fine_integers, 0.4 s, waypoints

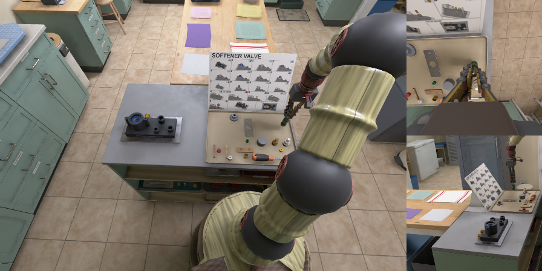R 439 -404 120, 0 0 -100, -36 -93 0, 9. Camera 41 162 862, 49 -16 -86, -32 -95 0
43884,-40356,11969,-30863,5773,39,936

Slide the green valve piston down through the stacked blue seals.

48974,-25331,17117,-30844,5761,82,613
